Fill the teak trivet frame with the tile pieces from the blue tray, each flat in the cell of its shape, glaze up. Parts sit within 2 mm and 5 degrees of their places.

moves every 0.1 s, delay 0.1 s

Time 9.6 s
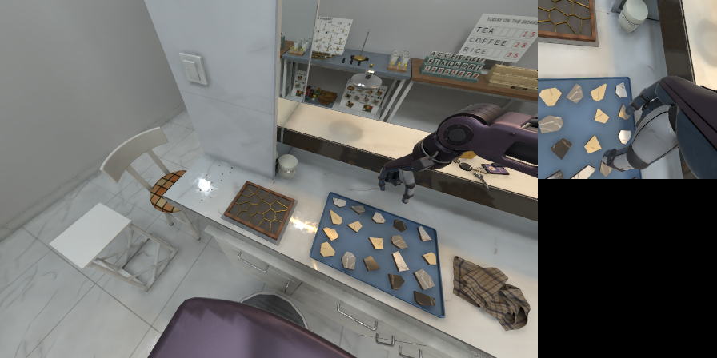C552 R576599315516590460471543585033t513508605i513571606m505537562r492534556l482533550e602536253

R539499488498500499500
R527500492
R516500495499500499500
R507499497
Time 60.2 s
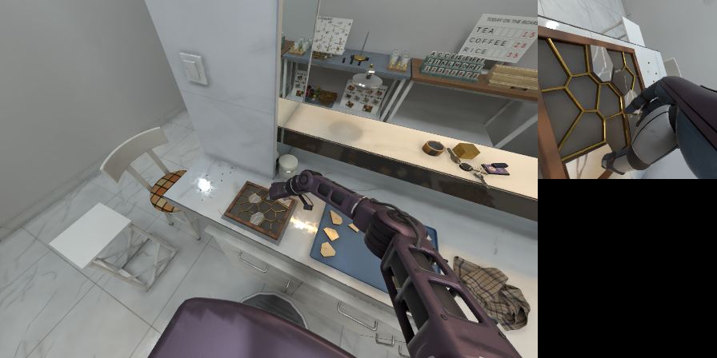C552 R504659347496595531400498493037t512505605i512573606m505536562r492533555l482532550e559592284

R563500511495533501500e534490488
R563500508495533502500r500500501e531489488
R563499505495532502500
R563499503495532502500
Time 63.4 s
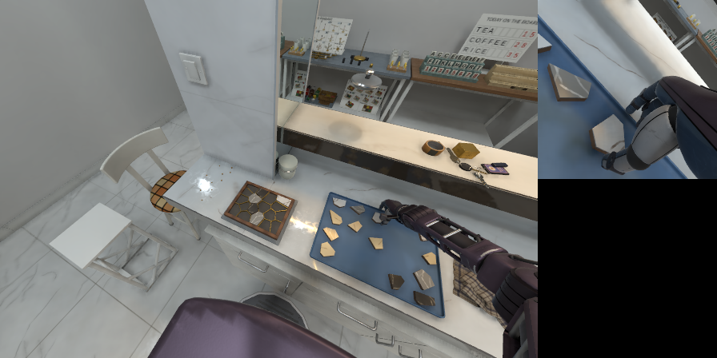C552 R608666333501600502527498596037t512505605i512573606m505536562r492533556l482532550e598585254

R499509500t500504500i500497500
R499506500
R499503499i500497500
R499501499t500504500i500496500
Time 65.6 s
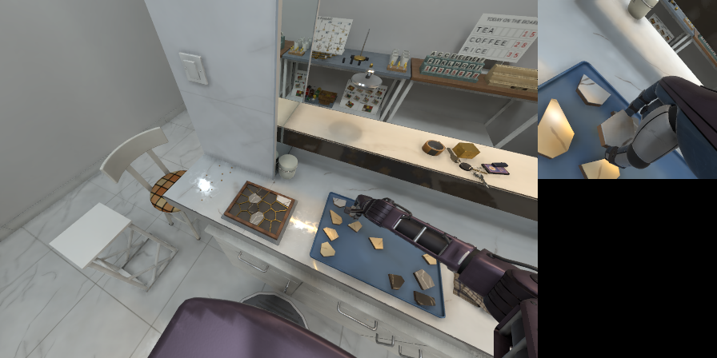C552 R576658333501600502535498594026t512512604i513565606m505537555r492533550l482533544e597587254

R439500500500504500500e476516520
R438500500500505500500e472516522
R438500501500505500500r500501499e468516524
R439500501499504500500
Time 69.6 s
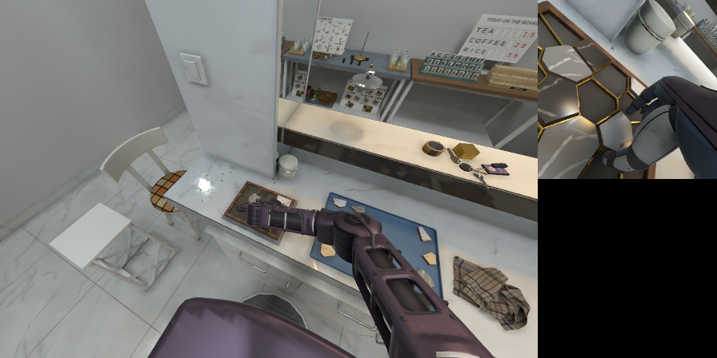C552 R498666335501600502551498586034t513507604i512571606m505537556r492536549l482533545e542596286

R519485504499498498500m500500503l500500502
R531488506498496497500r500500502e528495498
R541492508498494496500m500500501l500500501
R553495509497493495500r500500502l500500501
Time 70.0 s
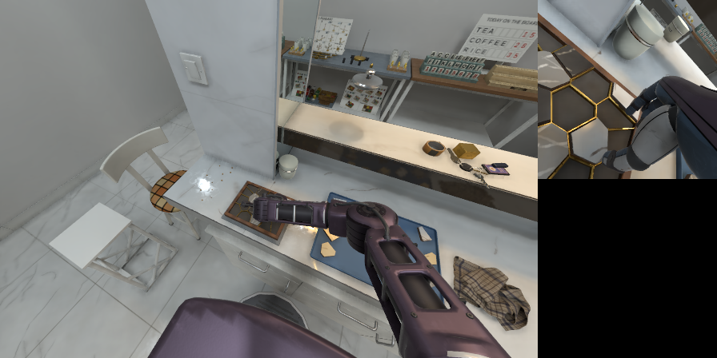C552 R504660336503600501549498587034t513507604i512571606m505536561r492534552l482533548e550591287

R561498507497492494500r500500502l500500501e542484493
R566500504497492494500l501500501e545483489
R565500499498492494500l501500501e543483486
R565499494498492494500r500500501
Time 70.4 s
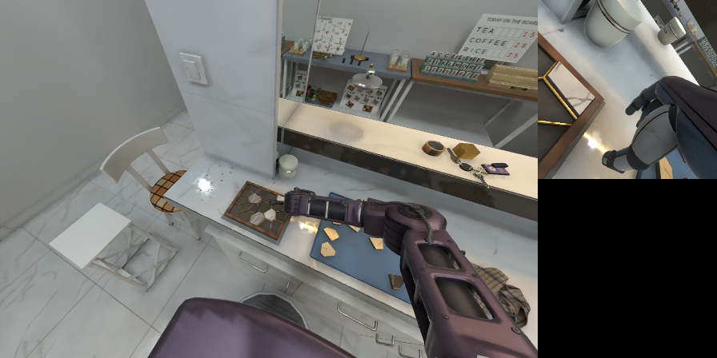C552 R527659339510599498540498592034t513507604i512571606m505536562r492534554l482533549e567586284

R564499490498492494500
R564500483498492493500
R562500477498492493500
R559499472498492493500
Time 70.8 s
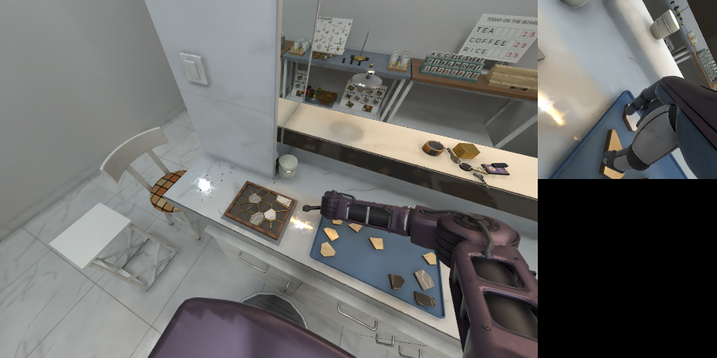C552 R557659335520598496527498596034t513507604i512571606m505536562r492534555l482533550e584580274

R556500467498492493500e535487463
R552504461499492493500e531489461
R547507458499492494500
R539511460499493494500
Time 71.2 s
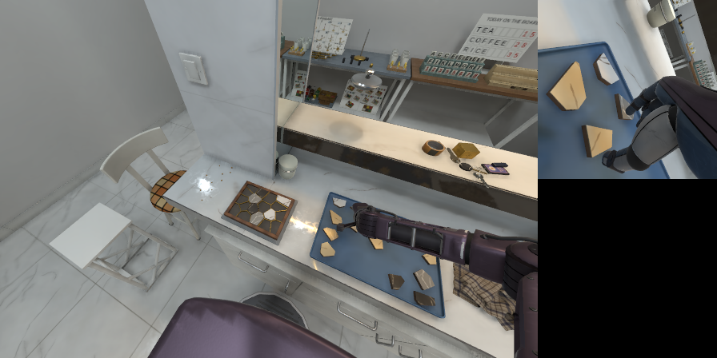C552 R579659324529596497517498599034t513507604i512571606m505536562r492534555l482533550e598575259

R530515466499495495500
R519514476500497497500e507510475
R511510485500498498500e504509481
R504505492
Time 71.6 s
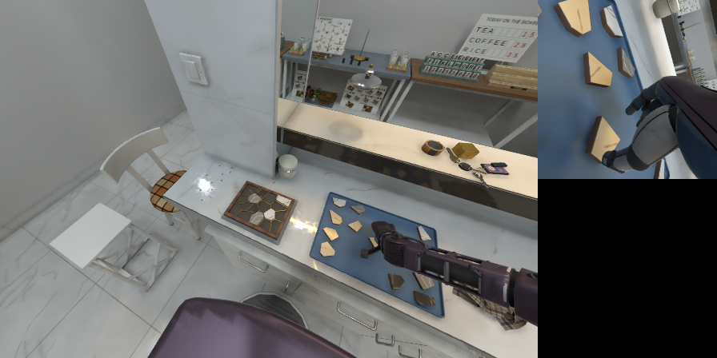C552 R595665309537593499507498600034t513507604i512571606m505536562r492534555l482533550e605577246

hold
hold
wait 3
R499499501
hold
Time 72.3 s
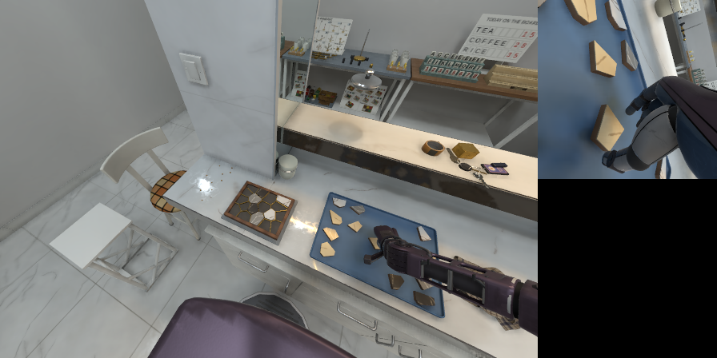C552 R596666307537593500506498600034t513507604i512571606m505536562r492534555l482533550e605578243

hold
hold
R499504500
R499509500
R499511500500499499500
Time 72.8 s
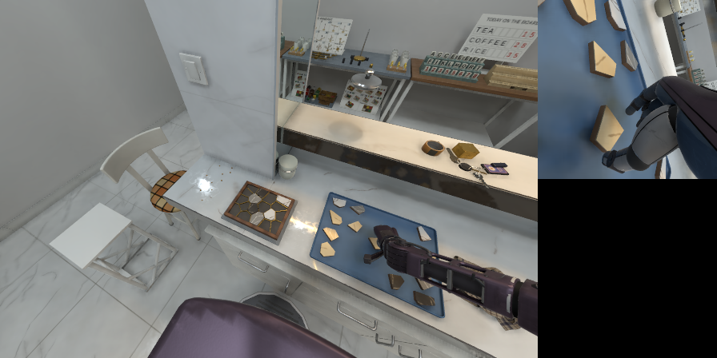C552 R596666307537593500506498600034t513507604i512571606m505536562r492534555l482533550e605578243

R499510500t500505500i501496500
R499506500
R498503500t500505500i501496500
R499501500t500504500i500495500
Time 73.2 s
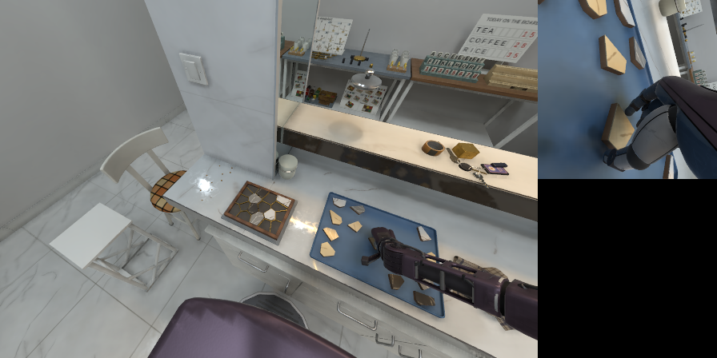C552 R596671307538593500506498600031t513509604i513569606m505536562r492534555l482533550e604581244

Rt500504500i500495500
Rt500504500i500495500
Rt500504500i500499500
Ri500496499
Rt500507499i500492498m500500498r500500498l500500498
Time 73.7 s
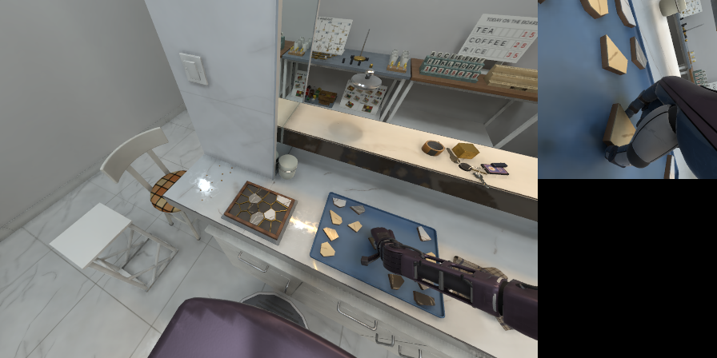C552 R596671307538592500506498600024t513513605i513564606m505536562r492534555l482533550e604582244

Rm500500497
R499499500t501508499i501492499r500500497
R499494500m500500497l501500498
R498488501t500508499m500500497r500500498
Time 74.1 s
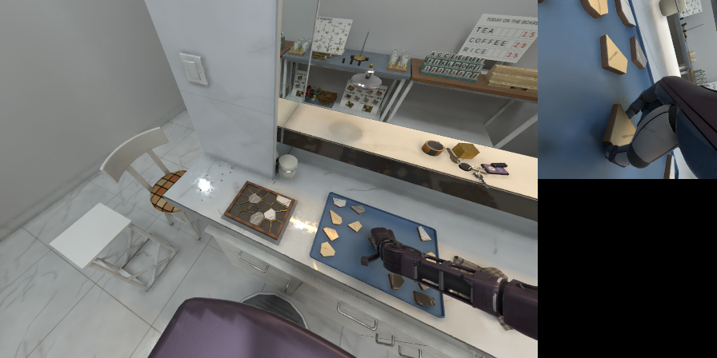C552 R597671307538592500506498600024t513513604i512562605m505536560r492534554l482533548e604582244

R495479505500495500500t500506500i501495500r500500498l500500498
R489473511500489500500t500505500i500496500m500501498
R483475517500483500500m500501500r500501499l500501499e504479507
R477482522500478500500i500495499
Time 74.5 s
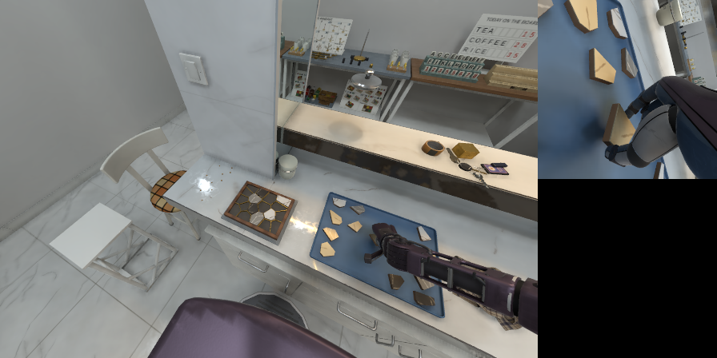C552 R595665309538593502501498600024t513514605i513563605m505536557r492534551l482533546e605577244

R470490527500471500500m500500501
R464496530500467500500
R460498528500465500500
R458499525500465500500t500506499
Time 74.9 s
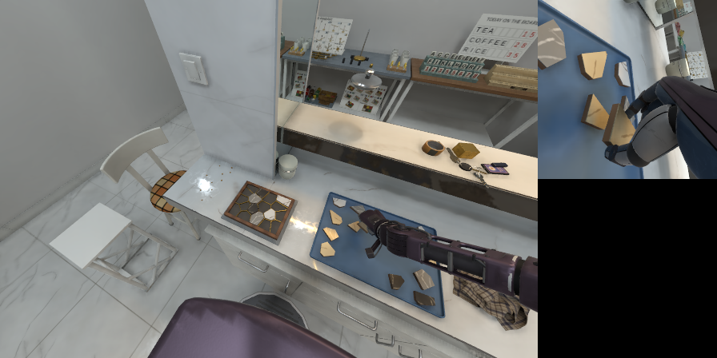C552 R585659319535592515467498594024t513513605i513563605m505537557r492535551l482534546e604572251

R455499522500464500500i501494499
R454499518500464500500t500508499i501492499m500500499r500500499
R453499515500465501500t500508499i501491499m500500498l500501499
R452499511499465501500r500501498
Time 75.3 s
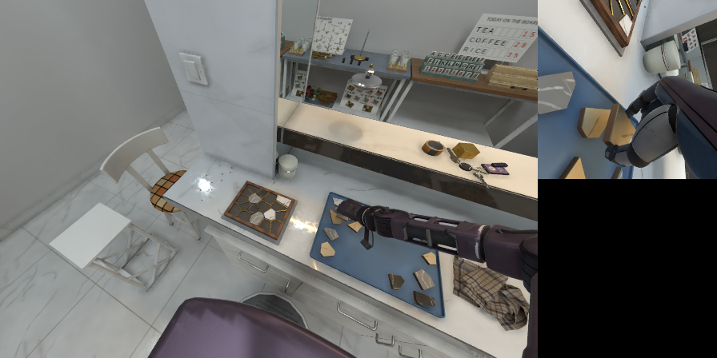C552 R565659330522592531421498561024t513514605i513563605m505537557r492535550l482534546e597570264

R451499507499465500500t500509499
R451499504500465500500m500500499l500500499
R450500501500464500500
R451500498500465500500
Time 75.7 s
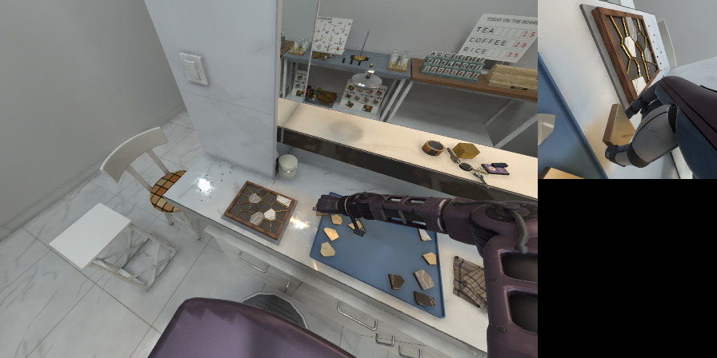C552 R545659334504593538401498515024t512514605i513562606m505537555r492536549l482535544e586569276

R451499496500465500500e469511520
R450499493500465500500e469516516
R450499491500464500500e467520514
R451500490500465500500e463521512
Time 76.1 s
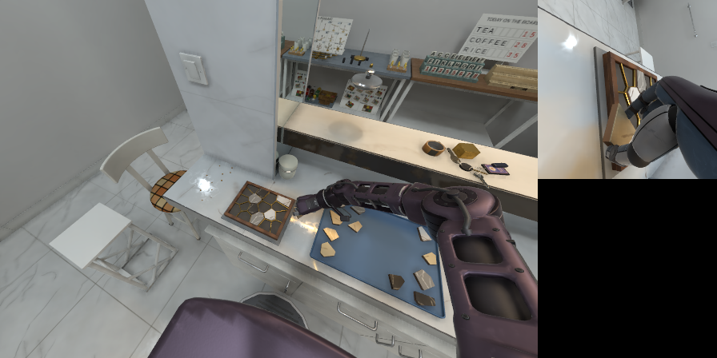C552 R527659333487593536405498470024t512514605i513563606m505537554r492536549l482535544e574573285

R452502488500465500500e457521512
R453503487500466500500e452521510
R459506487500470500500e453522506
R467508488500476500500e457521503
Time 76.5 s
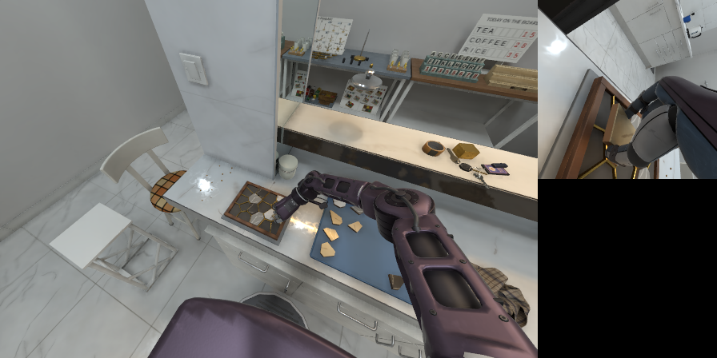C552 R505660328470592523436498424024t512514605i513563606m505537554r492536549l482535544e557582289

R477507491500483500500e466515500
R486505495500489499500t501506499i500494499e475510499
R493503497t501505499i500495499m500500501r500500501l500500501e487505499
R497501499500499500500m500500502
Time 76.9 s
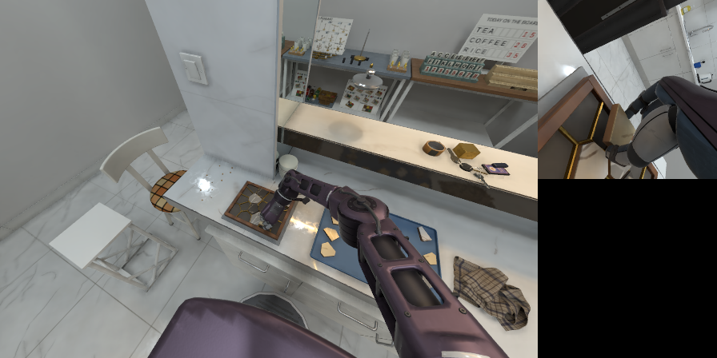C552 R495662324465592514457498410024t512514605i513563606m505537554r492536549l482535544e542588290

Rr500499502l500499502
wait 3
R500500499
hold
hold
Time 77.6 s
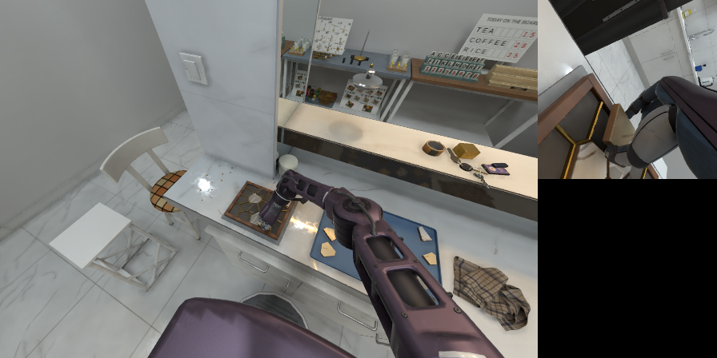C552 R494663324465593513459498409024t513513604i512563605m505537556r492535551l482534546e541589290

hold
R501502499500499500500
R502504498500498500500
R501504498
R500503499
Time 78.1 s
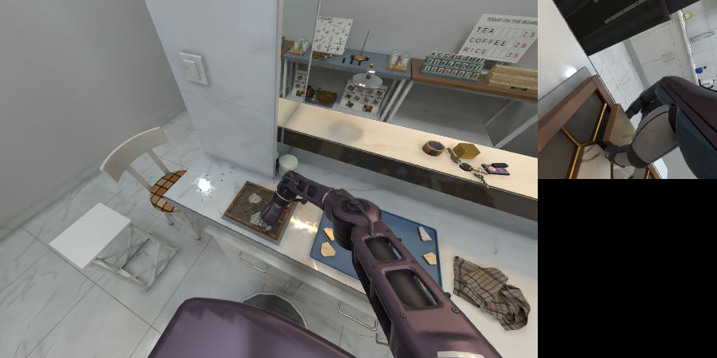C552 R494664323464592513461498408024t513513604i512563605m505537556r492535551l482534546e540590289

R499503500e497506497
R499503500t500504500i501496500m500500501e497507496
Rt500501500i500499500m500500501e498504497
Rt501499500i500501500m500500499
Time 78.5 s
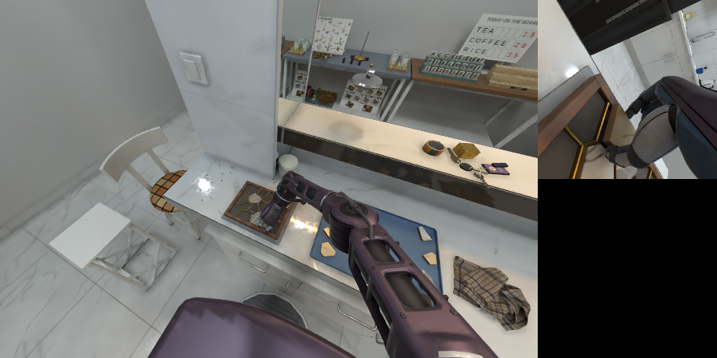C552 R494665324464592513461498408024t512513604i513563606m505537557r492535551l482534546e539591289

Rt501496500i500503500m500500499
Rt501495500i500504500
hold
Rt501495500
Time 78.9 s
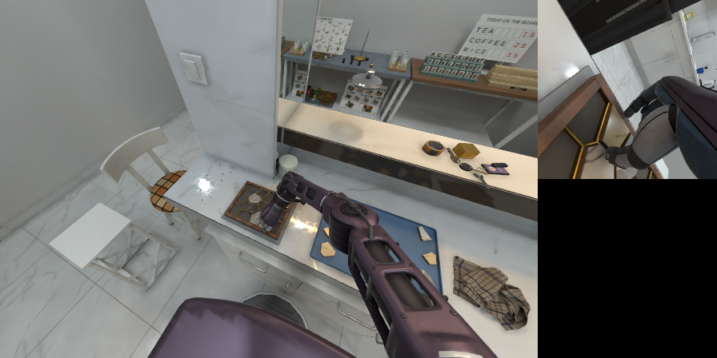C552 R494665324464592513461498408027t512512604i513567606m505537556r492535551l482534546e539592289

hold
Rt502495501
hold
R500500499
R500496499t503496500
R502491500500501500500t503491500i500507500m500500502r500500501l500500501
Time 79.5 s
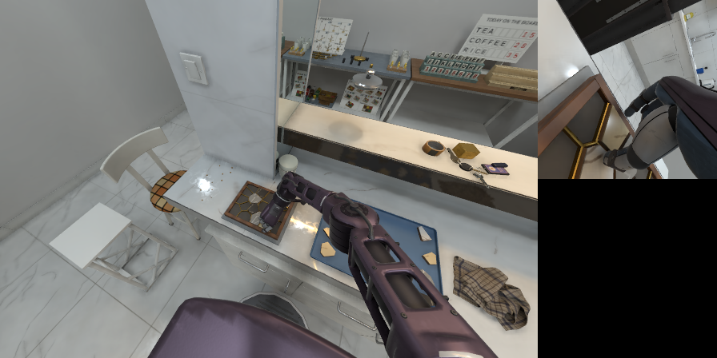C552 R494665324464592513461498408033t512507605i512568606m505537556r492535551l482534546e539592289

R508487501500504499500t501493500i500508500m500500504r500499502e523496499
R518487500499509499500t499497500m500500505r500499503l500500501e534499495
R530490500498515498500l500500501e544500490
R540493501498520497500t499502500m500500503r500500503l501499503e549499486
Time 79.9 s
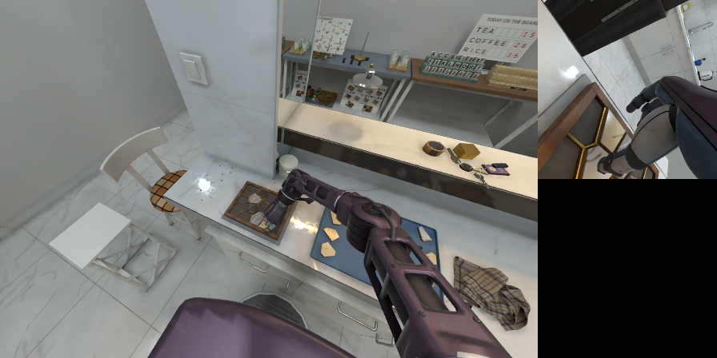C552 R498661324466593515455498410043t514500605i512575606m505537560r492534552l482534547e549590288

R551496501498525497500e555499479
R558497499497529497500
R562499497496531497500
R562499495496531497500
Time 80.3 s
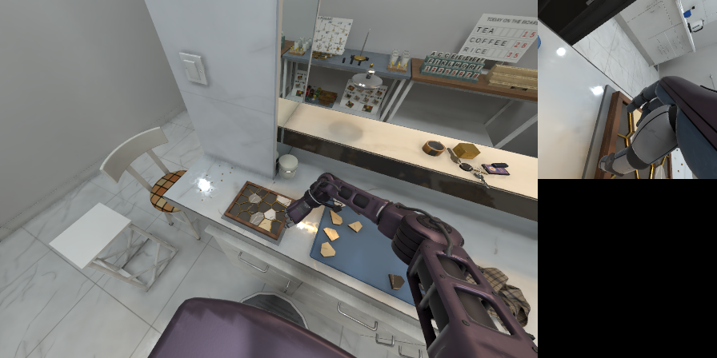C552 R522659324479595522424498435042t513502605i512576606m505537562r492534555l482532550e570590280

R561500492496531498500
R561500490496531498500
R560500487495530499500
R560499485495531499500
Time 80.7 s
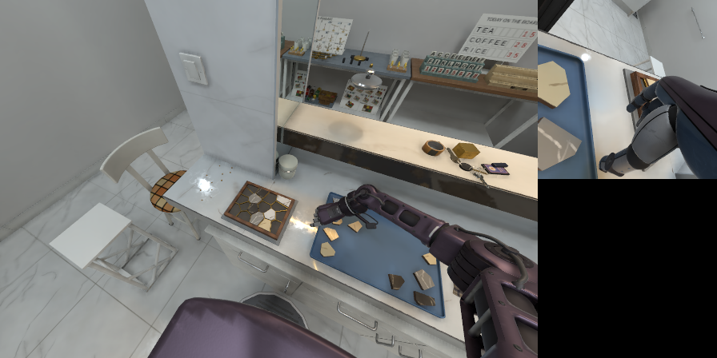C552 R548659321492597523403498474041t513502605i512576606m505537562r492534555l482532550e589587266

R559499483495531499500
R558500480495531500500
R557500477495530501500
R557500474495531501500
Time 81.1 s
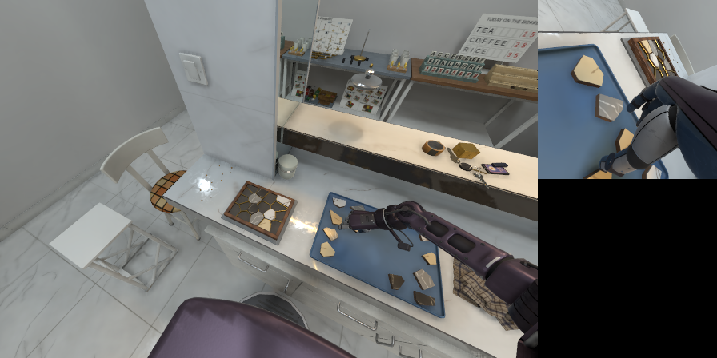C552 R573659314501599517402498519041t513502605i512576606m505537562r492534555l482532550e601583250

R555499472496531501500
R553499469496531502500
R552500466496530503500
R551500464496530503500
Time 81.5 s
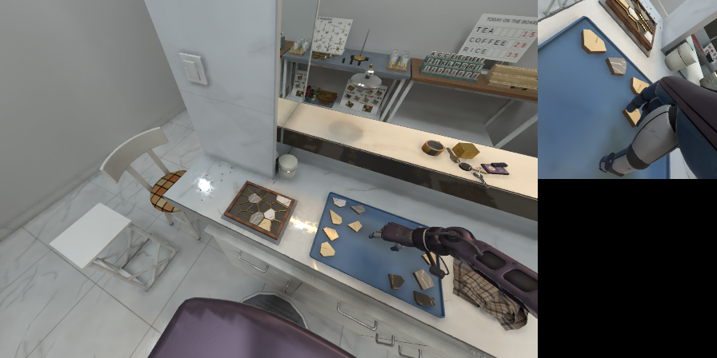C552 R596658302504599509420497560041t513502605i512576606m505537562r492534555l482532550e607579233

R550503461497531503500
R547507460497530503500
R539512464498526503500
R531514470498521502500
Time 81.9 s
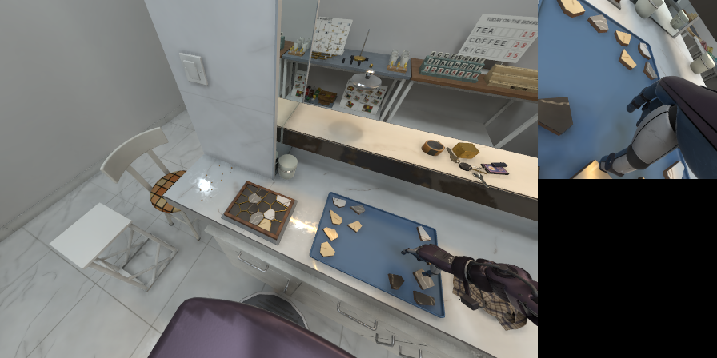C552 R616661286502600503452498588041t513502605i512576606m505537562r492534555l482532550e609576218

R521513479499515502500
R512509487499509501500
R504505494500504500500
hold
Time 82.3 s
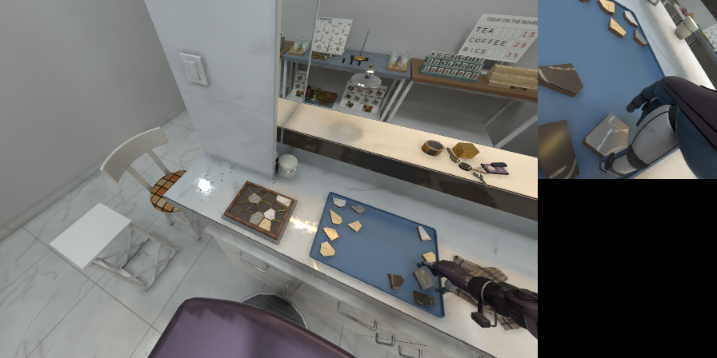C552 R625665277499600502470498595041t513502605i512576606m505537562r492534555l482532550e608578213

R499500500
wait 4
R498499501
hold
R498499501
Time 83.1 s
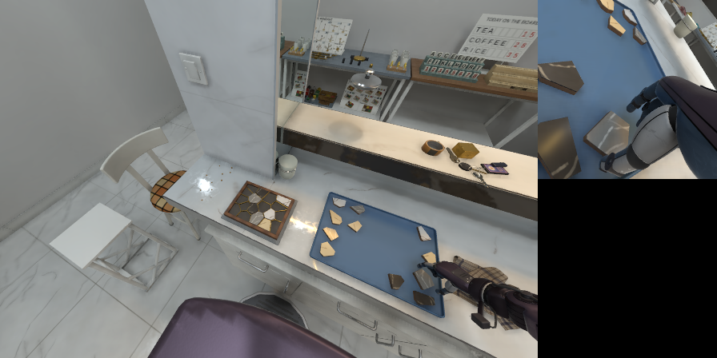C552 R625666277500600502470498595041t513502605i512576606m505537562r492534555l482532550e608578213

hold
hold
hold
R499495500
R499489500t499503500i500498500
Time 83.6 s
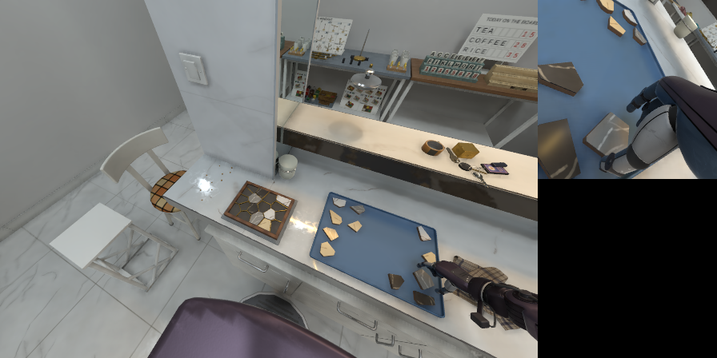C552 R624666278500600502470498595041t513502605i512576606m505537562r492534555l482532550e608578213

R499485500500496499500t500503500i501496500m500500499
R499485500501492498500i500498500m500499500
R498489500501486496500t500502500i500497500
R498492499502481495500t500500499i500501500
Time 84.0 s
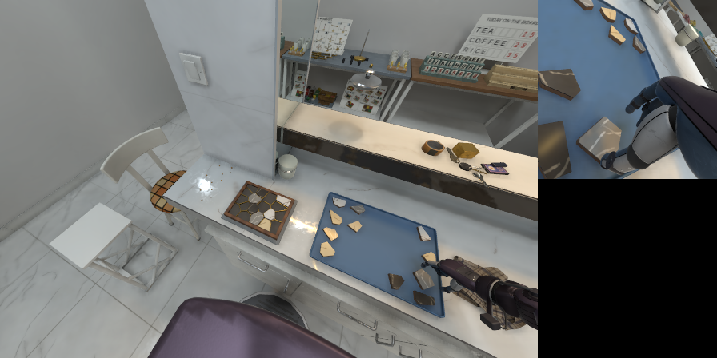C552 R624660277502600503463498593037t513505605i513573606m505537562r492534555l482532550e609575212

R499495499504476494500t500502500i500496500m500500499
R499498499505473493500t500499500i500501500m500501500
R499499499506471493500
R499500498506470494500t500499500i500503500
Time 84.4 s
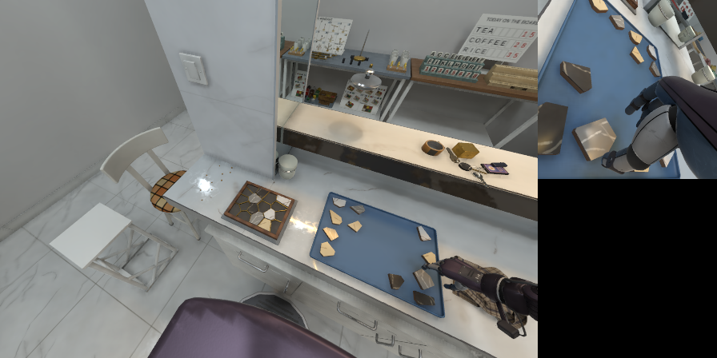C552 R625659277508599509437498578035t513506605i513571606m505536562r492534555l482532550e609576213

R499500498507471495500
R499501499508471495500
R499504498508470496500
R500507498508471497500
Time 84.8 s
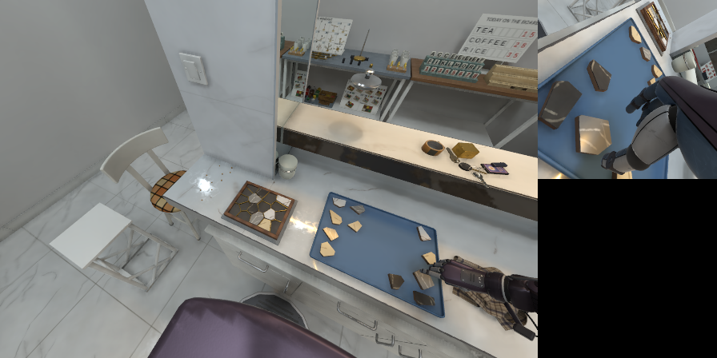C552 R625659277508596525408498540038t513505605i513574606m505537562r492534555l482532550e608579217

R500511499507475498500
R500514500506480498500
R499513500504486499500
R499510499502491499500
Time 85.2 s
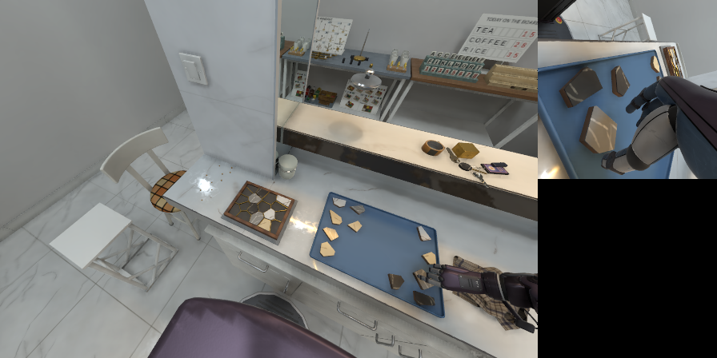C552 R625664277500593536400498507038t513505605i513574606m505537562r492534555l482532550e605586227

R499505499
hold
R498499500500500500500
R498499500
hold
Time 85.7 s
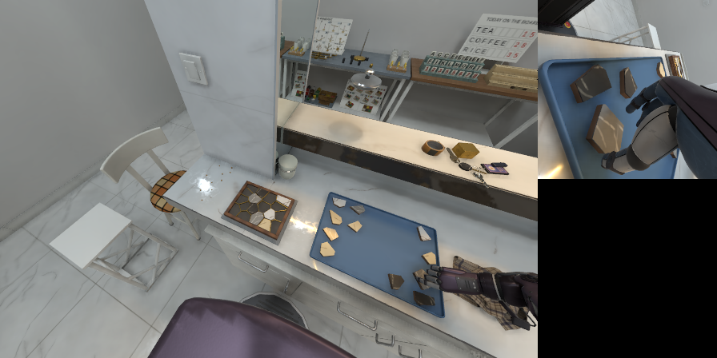C552 R625666277499593537400498501038t513505605i513574606m505537562r492534555l482532550e603589232

R499502500
R499507500
R496512499500500501500e492509519
R495512499e491506522
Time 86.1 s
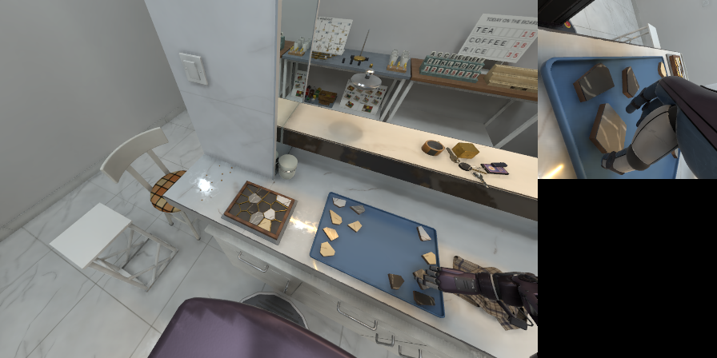C552 R625667277498593537400498501038t513505605i513574606m505537562r492534555l482532550e602590234

R499506501500500499500t500505500i500496500e493503520
R501502501e494501514
Re497500507
R500499499500500499500t500504500i500496500
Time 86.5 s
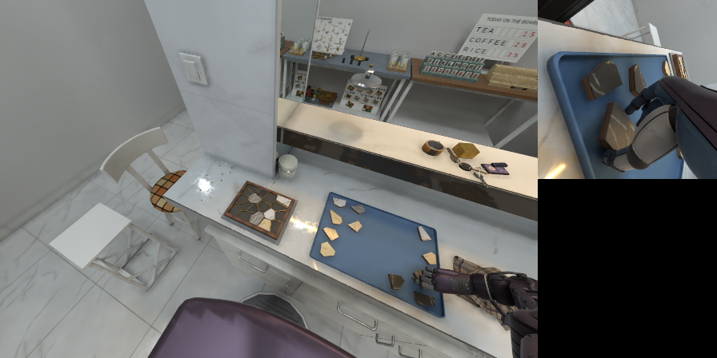C552 R625671277498593537400498501032t513509605i513570606m505537562r492534555l482532550e600592241

R499499499t500504500i500496500
Ri500496500
Rt500499500i500499500
Rt500503500i500496500
Rt501507499i501493499m500500497r500500498l500500498
Rt501508499
R499497499t501509499i501492499r500500497
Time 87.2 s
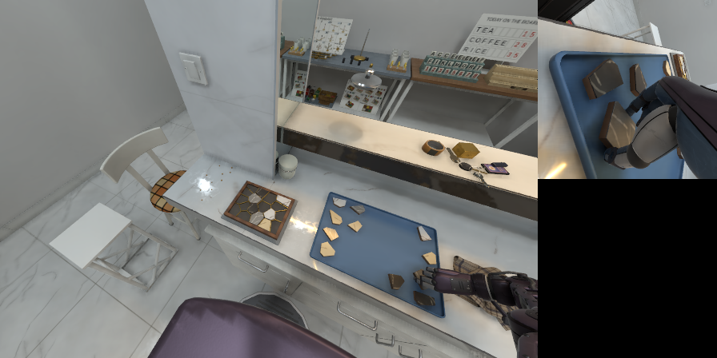C552 R625671277499593537400498501029t512511605i513567606m505537562r492534555l482532550e600591242

R499491499m500500497l501500498
R495484502500501500500i500492499r500500498
R488476506500502500500m500500497r500500498l501500498
R479473511500503500500e519462475
